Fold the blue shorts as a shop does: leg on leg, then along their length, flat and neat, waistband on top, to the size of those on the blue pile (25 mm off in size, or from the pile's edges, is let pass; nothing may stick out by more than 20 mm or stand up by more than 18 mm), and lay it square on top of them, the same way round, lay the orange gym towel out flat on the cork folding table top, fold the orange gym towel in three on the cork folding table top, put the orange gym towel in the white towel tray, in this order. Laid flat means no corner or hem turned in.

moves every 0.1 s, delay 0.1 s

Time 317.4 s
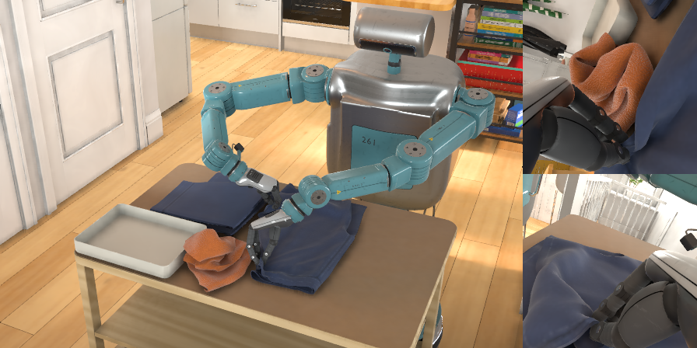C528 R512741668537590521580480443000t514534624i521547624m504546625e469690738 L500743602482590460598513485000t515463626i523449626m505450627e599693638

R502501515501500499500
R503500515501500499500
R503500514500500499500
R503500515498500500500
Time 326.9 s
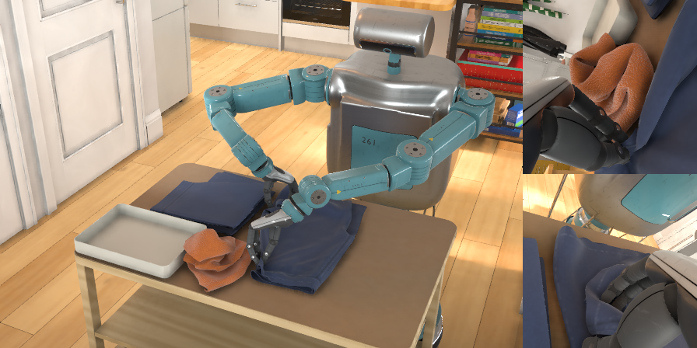C528 R515746674500600500595500533043t515518624i521576625m504576625e470689728 L500743602482590460598513485000t515463626i523449626m505450627e599693637

hold
Rm500501500
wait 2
Rt500505500i500496500m500496500
hold
Rm500496500
Rt500504500i500496500m500496500
Rm500496500
Rt500503500i500497500m500496500
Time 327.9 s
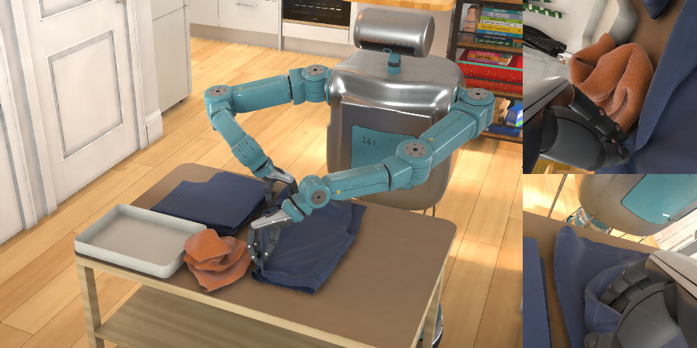C528 R515746674500600500595500533032t515523624i521571625m504571625e470689728 L500743602482590460598513485000t515463626i523449626m505450627e599693637

Rt500503500i500497500m500496500
Rt500503500i500497500m500496500
Rt500503500i500497500m500496500
Rt500504500i500496500m500495500
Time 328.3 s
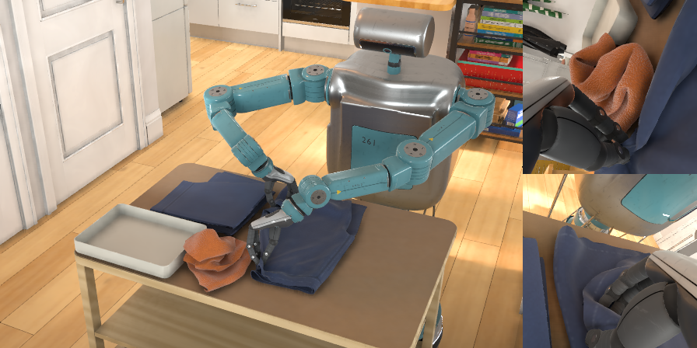C528 R515746674500600500595500533025t516526624i521567625m504566625e470689728 L500743602482590460598513485000t515463626i523449626m505450627e599693637

Rm500495500
Rt499504500i500496500m500495500
Rt499504500i500496500m500495500
Rt500504500i500496500m500495500
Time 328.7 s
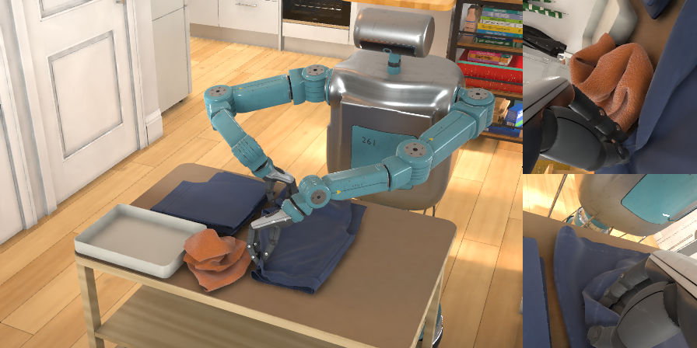C528 R515746674500600500595500533015t515531624i521562625m504560625e470689728 L500743602482590460598513485000t515463626i523449626m505450627e599693637

Rt500504500i500496500m500495500
Rt500504500i500496500m500495500
Rt500504500i500495500m500494500
Rt500505500i500495500m500494500
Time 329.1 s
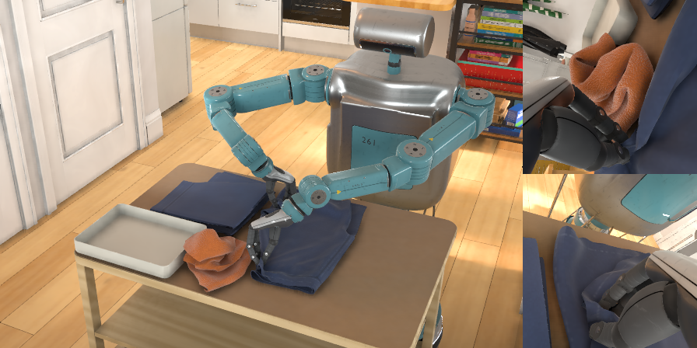C528 R515746674500600500595500533007t515535624i521558625m504556626e470689728 L500743602482590460598513485000t515463626i523449626m505450627e599693637

Rt500505500i500495500m500494499
Rt500506500i500494500m500493499
Rt500507499i500493499
Rt500503499i500492498
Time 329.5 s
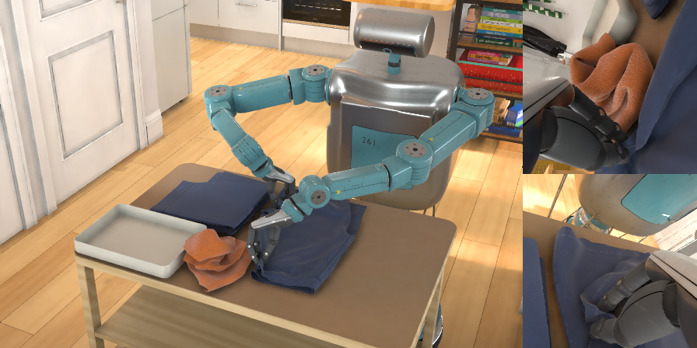C528 R515746674500600500595500533002t515536626i522555627m503551627e470689728 L500743602482590460598513485000t515463626i523449626m505450627e599693637

Rt501509497i499495498
Rt502515496i499492497m501494497
Rt502520494i498490496m501493496
Rt502520494
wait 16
R500499500
R500497501
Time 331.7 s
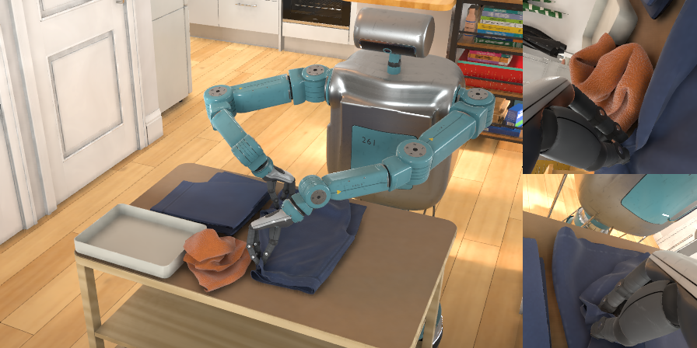C528 R515746674500600500595500533000t514537626i521553626m503551627e470689728 L500743602482590460598513485000t515463626i523449626m505450627e599693637

R501495503
R501494504
R501493504
R501493504
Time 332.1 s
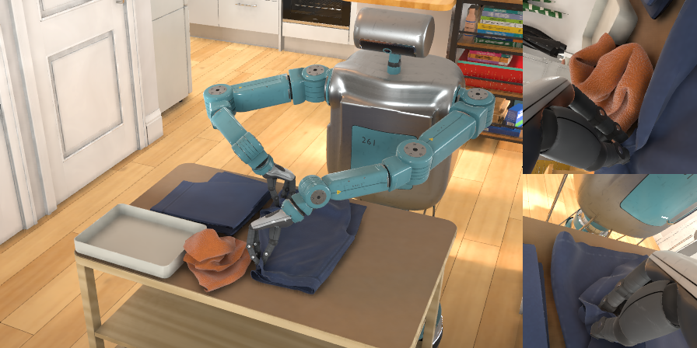C528 R515743675500600500595500533000t514537626i521553626m503551627e469688730 L500743602482590460598513485000t515463626i523449626m505450627e599693637

R501494503
R501496502
R500498501
hold
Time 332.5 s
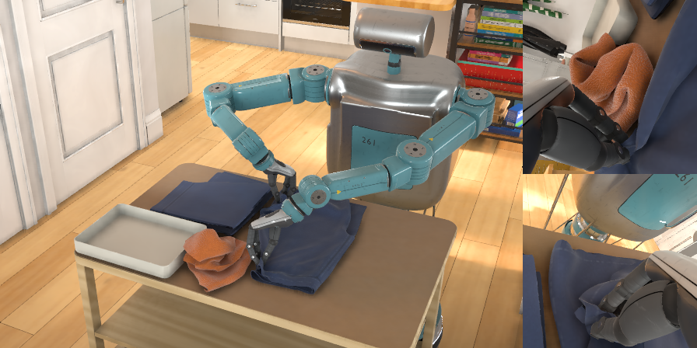C528 R516741677500600500595500533000t514537626i521553626m503551627e469688731 L500743602482590460598513485000t515463626i523449626m505450627e599693637

hold
hold
R500498501500501500500
R501496503500503500500
R502494505500504500500
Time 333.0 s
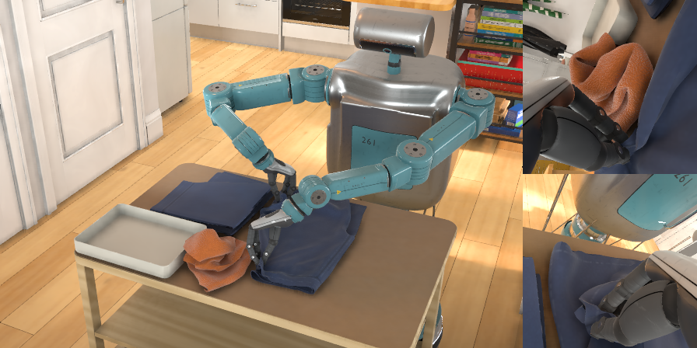C528 R516740677500600500595500531000t514537626i521553626m503551627e469687732 L500743602482590460598513485000t515463626i523449626m505450627e599693637

R503493507500505500500
R503492510500507500500
R504491513500508500500
R504492514501509500500
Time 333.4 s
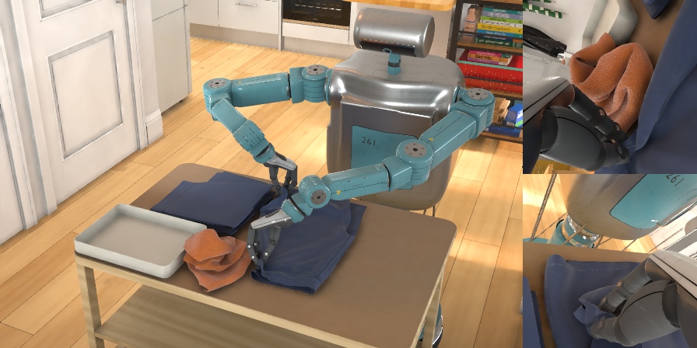C528 R517737681499600500598501522000t514537626i521553626m503551627e468685738 L500743602482590460598513485000t515463626i523449626m505450627e599693637

R505495515501510499500
R505498515500511499500
R505500516500512500500
R505502516500512500500
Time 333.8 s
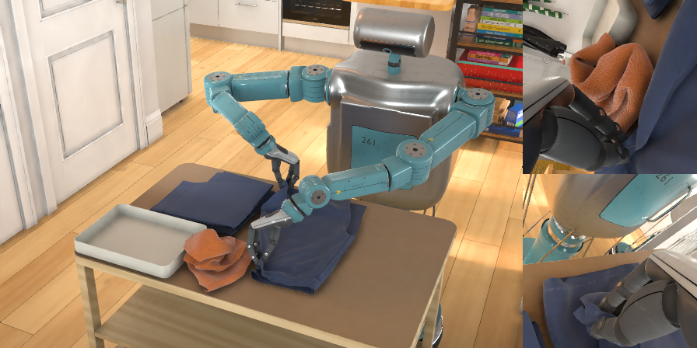C528 R519736687500600500600500508000t514537626i521553626m503552627e468684745 L500743602482590460598513485000t515463626i523449626m505450627e599693637

R506503515500511500500
R505504513500509500500
R504504510500508499500
R503504507500506499500
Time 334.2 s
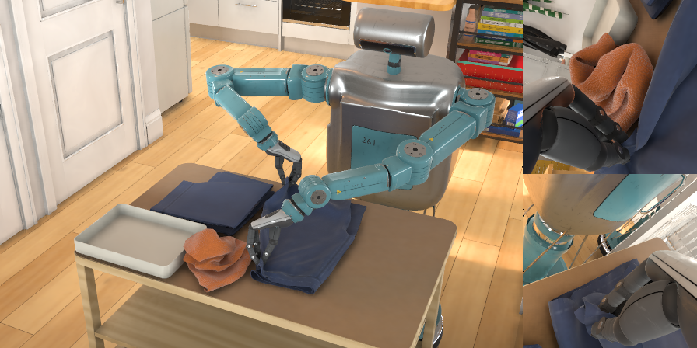C528 R521737693500600500600500493000t514537626i520553626m503552627e470682755 L500743602482590460598513485000t515463626i523449626m505450627e599693637

R502503505500504500500i500489496
R501502503
hold
Rm501491496
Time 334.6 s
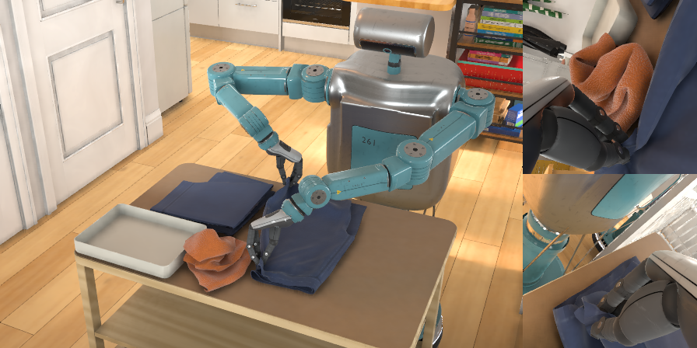C528 R522738695500600500599500488000t514537626i522552626m503552627e470681759 L500743602482590460598513485000t515463626i523449626m505450627e599693637

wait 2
R502496499 L501498500
R504491499500499500500 L503495499500501500500
R507486498500498500500 L505492497
R510482497500498500500 L506490496501501499500
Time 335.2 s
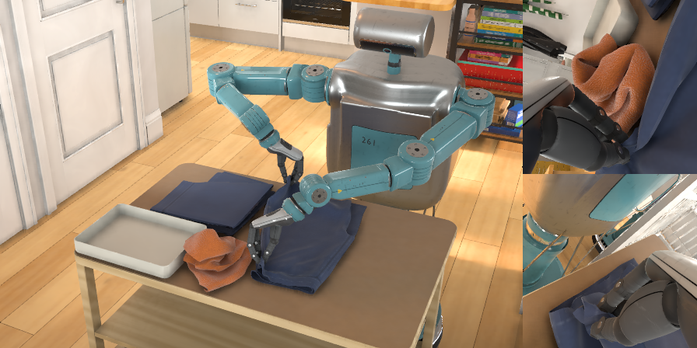C528 R523735694500600500599500489000t514537626i522552626m503551627e470681758 L501741601482590460598513484000t515463626i523449626m505450627e601693635

R513478495500498500500 L508487496501501499500
R515475494500497500500 L510485495501502499500
R517474494501497500500 L511484494
R518474494501497500500e497494475 L511484494501501499500
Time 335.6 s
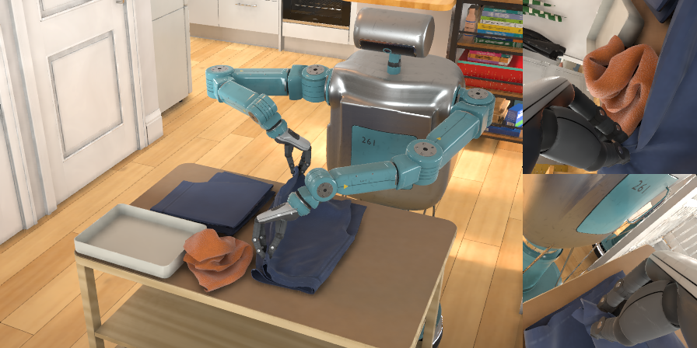C528 R530725692499600500600501493000t514537626i522552626m503551627e469681750 L505735599482591462598512483000t515463626i523449626m505450627e605690631

R518474493500497499500 L512484494501502499500
R519475493500497499500 L513484494501502498500e511488490
R520476492500497500500 L513485494501502498500e511487491
R520476492500497500500 L513485494e511490491
